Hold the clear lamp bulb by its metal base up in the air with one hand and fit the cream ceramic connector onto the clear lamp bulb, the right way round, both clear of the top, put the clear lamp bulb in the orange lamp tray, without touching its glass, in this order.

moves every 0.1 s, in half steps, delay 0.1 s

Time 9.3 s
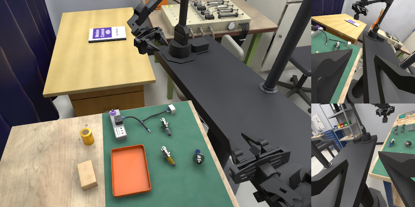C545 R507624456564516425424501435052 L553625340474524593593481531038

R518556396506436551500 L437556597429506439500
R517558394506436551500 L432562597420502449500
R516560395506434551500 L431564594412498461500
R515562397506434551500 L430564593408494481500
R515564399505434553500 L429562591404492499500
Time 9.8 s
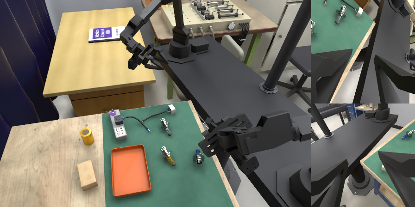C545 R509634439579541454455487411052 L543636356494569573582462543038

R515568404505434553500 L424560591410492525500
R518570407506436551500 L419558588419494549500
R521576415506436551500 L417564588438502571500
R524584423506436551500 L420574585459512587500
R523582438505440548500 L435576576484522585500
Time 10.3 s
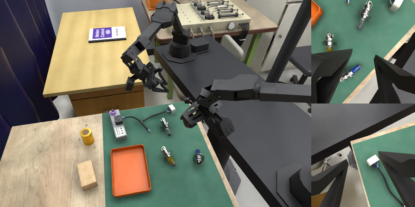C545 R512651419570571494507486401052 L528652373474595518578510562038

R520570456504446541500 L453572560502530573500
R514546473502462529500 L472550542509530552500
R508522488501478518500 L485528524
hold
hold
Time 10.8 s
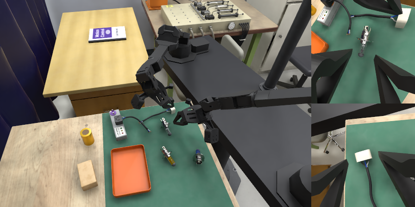C545 R515664413552584515536494407052 L520663382442578523576541551038

R500486496
R499478497492498503500
R499474497490500502500
R501482498488500501500
R499482497
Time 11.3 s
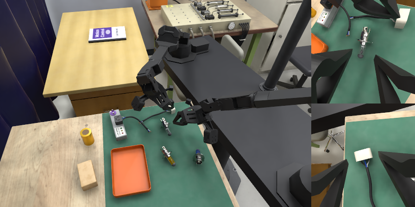C545 R515667413551584516537495407052 L520663383441577524576542550038

R500482496
R498486495
R501484494
R503478493
R503466493
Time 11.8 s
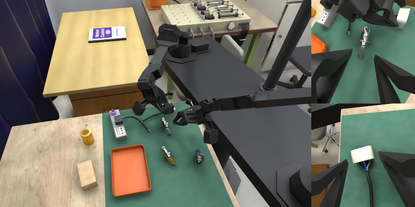C545 R516674413552584516537494407052 L520664383441577524576542550038

hold
hold
hold
R502462490490498502494
R502474490494500499500
R502478490496500500500
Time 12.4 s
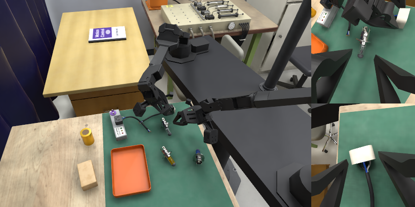C545 R516676413552584516537494407046 L520664382441577524576542550038

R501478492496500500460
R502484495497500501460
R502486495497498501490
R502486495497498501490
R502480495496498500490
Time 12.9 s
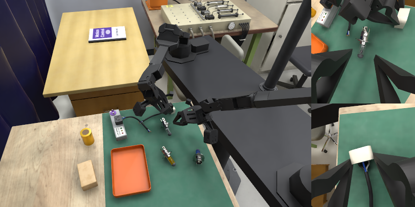C545 R516675413552584515537494407034 L520664382441577524576542550038

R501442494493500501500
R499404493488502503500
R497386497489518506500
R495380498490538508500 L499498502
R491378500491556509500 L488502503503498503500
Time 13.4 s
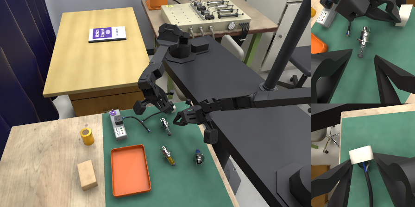C545 R516671413552584515535495407035 L520664382441577524576542550038

R488388501492568512500 L475510506502498505500
R485392504494572513500 L464524508502496505500
R482394505496574514490 L454532510
R480394511496574514490 L450538513
R476396514493574515490 L450540515502498505500
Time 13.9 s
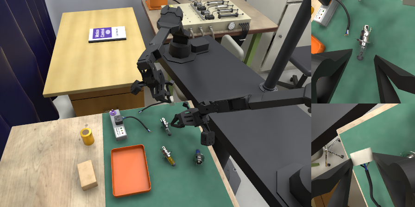C545 R515660414549587498498499400034 L518667383440577523575542551038

R476396515493574515500 L453534516
R476398515493574515500 L460522517
R478400514494574513500 L469508515
R478402514494572513500
R476402514495572515500
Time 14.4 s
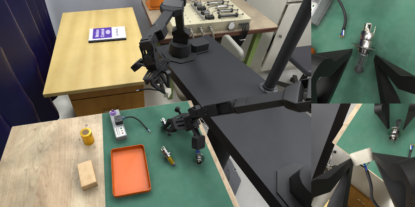C545 R511649416537591480449502414034 L511677385440577522574543552038

R478402510493570515500
R484408497492562514500
R491418485488552512500
R499432482487534509500
R502436486
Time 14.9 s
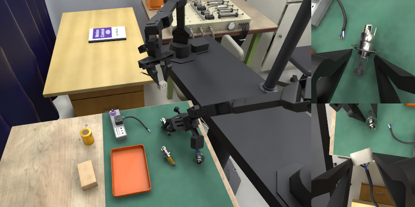C545 R506639417516594470413500451034 L510677385440577522574543552038

R501440492486506507500
hold
hold
hold
hold
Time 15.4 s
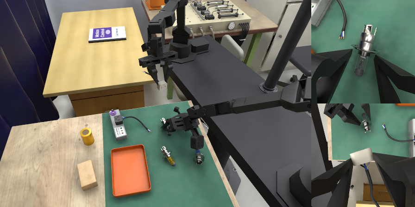C545 R506638416512594469409498458034 L510677385440577522574543552038

R504478495492484503500
R505506494497466503500
R504528491499450502500
R502548490504444502500
R500550489502442501500
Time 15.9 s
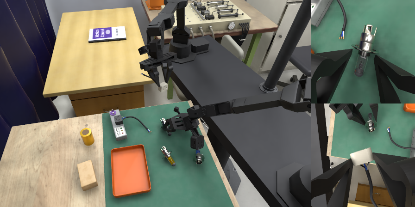C545 R507640415516594470417496445034 L510677385440577522574543552038

R502546490501440503500
R502546490499438502500
R502546490498438504500
R502548490500438504500
R501548492500438504500
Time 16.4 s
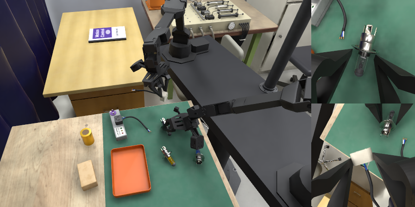C545 R507653414525595483451497413034 L510677385440577522574543552038

R503550493502438505500
R503548493500438504500
R503548493501446503500
R502546495501454503500
R503548497501470503500
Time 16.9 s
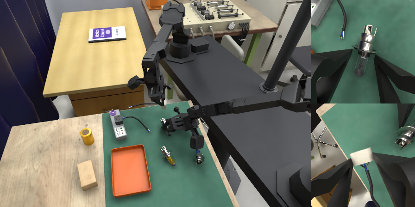C545 R508664413527596495487498401034 L510677385440577522574543552038

R504546500502484501500
R503532499
R502518501500498500514
hold
hold
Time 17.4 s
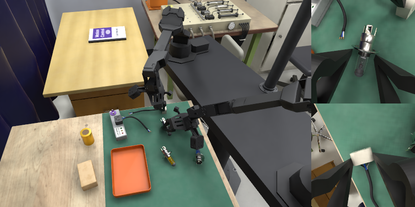C545 R508673414528596500499501400047 L510677385440576522574543552038

hold
R502494496496498498500
R499490493496498489500
R496488489495496478500
R494486489494496469500
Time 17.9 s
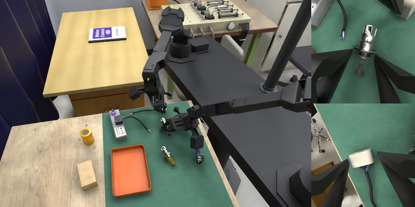C545 R508674414529596501500501400048 L510677386440576522574543552038

R492488490495494463500
R494492493497494462500
R495494496497494463500
R495492496496496474500
hold
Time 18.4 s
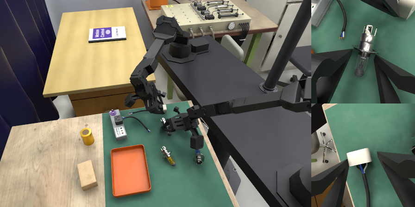C545 R508675413552585502504500400048 L510677386440576522574543552038

hold
hold
L491488505503500503491
hold
hold
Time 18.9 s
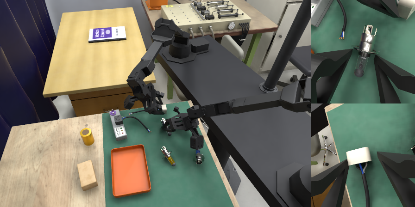C545 R508675413556583502504499400048 L510677386440576522574543552038

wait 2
L489486506
R497486497498500499460 L486486507501500503500
R497486497498500499460 L485486509
R498486495498500499460
R498486495496500500490
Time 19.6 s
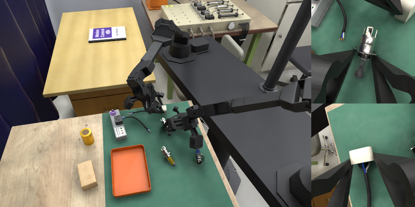C545 R508675413556583502505499400034 L509677386440577522574543552029

R498486495496500500490 L491486505500502504471
R498486495496500500490
hold
hold
R498480495 L493480506503500503500
R500442496492500503500 L491448509506498505500
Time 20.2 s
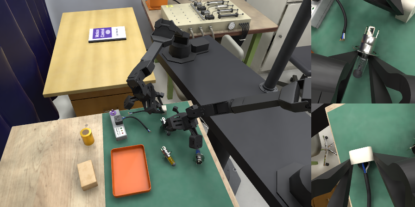C545 R508675413556583502505500400034 L509677386440577522574544551018

R501402494488504508500 L491410511509498509500
R500380496489522510500 L491382511509498509500
R499366497490540513500 L490362513511500509500
R498370499493558515500 L494362513510502507500
R497378503497570516500 L501370513510504502500
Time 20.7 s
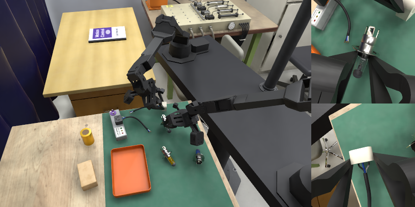C545 R508668413554584498496501400034 L509671386441577522574542552018

R496378505496576518500 L507372514508506501500
R495376506496578518500 L511372516508506501500
R497376507495576520500 L513372519508506501500
R499376508496576518500 L517374525508506501500
R499378506496576518500 L519380535508506501500
